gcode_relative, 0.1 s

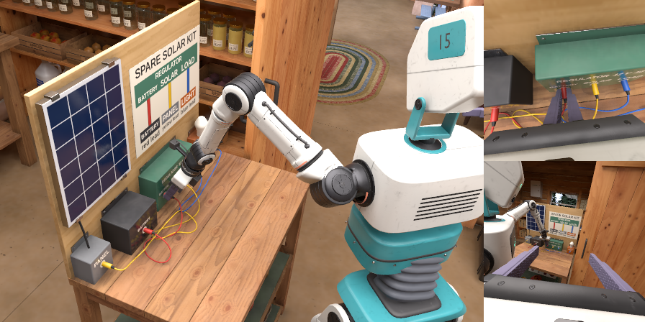R 275 -282 441, 45 88 -15, 89 -45 0, 128. L 480 571 55, 36 35 -87, 77 -63 7, 12. Base. Camera -689 736 1061, 76 -27 -59, -28 -96 7

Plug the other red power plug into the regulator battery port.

T2 G91 G1 X-1.2 Y-0.9 Z-0.1 A0.0 B0.0 C0.0 S30.2
